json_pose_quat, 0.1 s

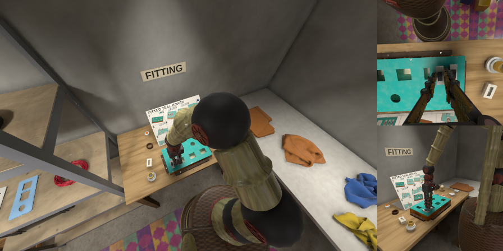R 371 238 83, 0 0 -100, -34 94 0, 21. Base. Camera 46 187 906, 59 -5 -80, -8 -100 0
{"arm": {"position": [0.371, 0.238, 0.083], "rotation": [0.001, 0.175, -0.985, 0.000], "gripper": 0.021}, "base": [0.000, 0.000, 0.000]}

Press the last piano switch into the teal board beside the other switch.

{"arm": {"position": [0.371, 0.238, 0.077], "gripper": 0.010}}
